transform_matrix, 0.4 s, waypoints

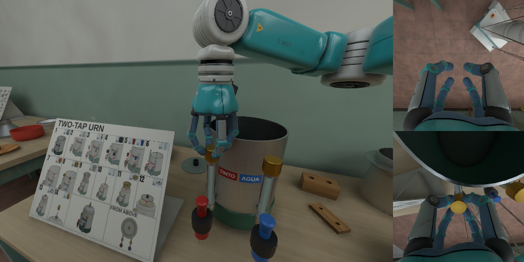R 370 -211 257, 0 0 -100, -95 32 0, 23, tips 0 -18 123, 18 0 123, 0 19 123, -19 0 123. L 354 353 332, 0 -1 -100, -10 -100 1, 30, tips 0 22 123, 22 0 123, 0 -22 123, -22 0 123. Base. Camera 157 -48 396, 80 -48 -36, -51 -86 0
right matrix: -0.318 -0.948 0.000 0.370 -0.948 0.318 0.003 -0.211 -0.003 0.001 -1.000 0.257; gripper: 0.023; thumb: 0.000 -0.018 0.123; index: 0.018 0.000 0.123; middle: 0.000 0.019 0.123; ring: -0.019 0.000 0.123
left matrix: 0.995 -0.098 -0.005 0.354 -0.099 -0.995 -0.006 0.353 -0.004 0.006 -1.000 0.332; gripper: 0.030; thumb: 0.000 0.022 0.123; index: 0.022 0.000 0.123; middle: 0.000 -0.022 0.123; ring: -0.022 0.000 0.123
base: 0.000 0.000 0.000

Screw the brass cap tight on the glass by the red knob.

right matrix: -0.882 -0.471 0.001 0.369 -0.471 0.882 0.003 -0.210 -0.002 0.002 -1.000 0.259; gripper: 0.009; thumb: 0.000 -0.005 0.116; index: 0.001 0.000 0.114; middle: -0.001 0.001 0.114; ring: 0.000 0.000 0.113
left matrix: 0.994 -0.114 -0.002 0.354 -0.114 -0.993 -0.010 0.353 0.000 0.010 -1.000 0.332; ring: -0.021 0.000 0.123
